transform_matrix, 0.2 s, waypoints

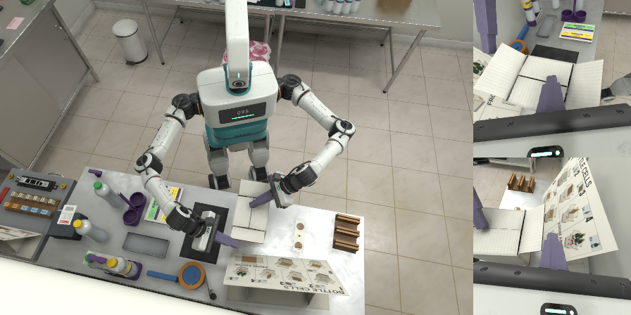R 656 -145 254, 31 63 -71, 89 -45 -1, 0. L 514 -42 231, -1 -71 -71, -100 1 0, 0. Base. Camera 875 -165 1315, -47 8 -88, 22 98 -2
right matrix: 0.327 0.891 0.314 0.656 0.630 -0.453 0.631 -0.145 0.704 -0.008 -0.710 0.254; gripper: 0.000
left matrix: -0.003 -1.000 -0.005 0.514 -0.709 0.006 -0.705 -0.042 0.705 0.002 -0.709 0.231; gripper: 0.000
base: 0.000 0.000 0.000

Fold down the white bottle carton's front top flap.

right matrix: 0.325 0.890 0.321 0.638 0.628 -0.457 0.630 -0.139 0.707 -0.003 -0.707 0.252
left matrix: -0.003 -1.000 -0.007 0.513 -0.707 0.007 -0.707 -0.044 0.707 0.003 -0.707 0.229
